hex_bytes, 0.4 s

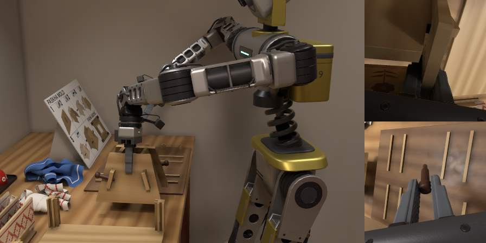R -147 464 1696, -45 77 -45, -27 37 89, 16. L -152 497 1263, -3 97 -26, -12 -26 -96, 11. Base. Camera 1388, 0 27 96, 100 0 0

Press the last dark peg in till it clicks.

7C774D8238A7879686FFF8358017F87EC872646FFF800800800
